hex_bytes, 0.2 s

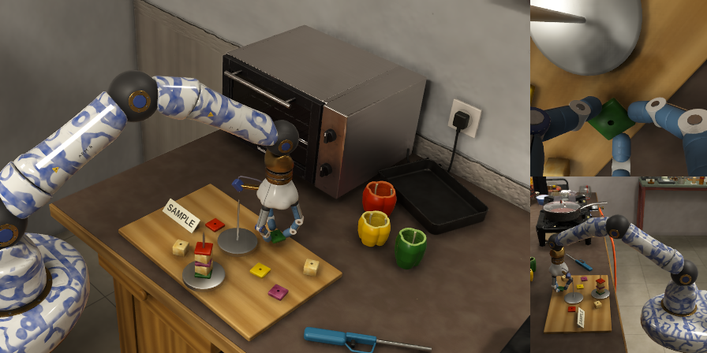R 73 1009 1233, 1 100 0, 65 0 76, 30, tips 0 -26 146, 16 9 144, -20 15 146. Camera 1058, 3 57 82, 100 -5 0

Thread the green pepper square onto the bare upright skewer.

8527B05EC8038036BBE408008008008008008007FB7F47FE
